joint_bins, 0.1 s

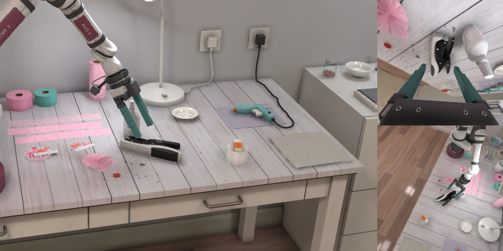R joints -44 43 102 -64 38 98, 411 251 70, 47 -16 -87, 31 95 0, 72. Camera 544 -1331 889, 0 89 -45, 100 3 5

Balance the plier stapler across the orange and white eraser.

129 132 127 124 125 133 231
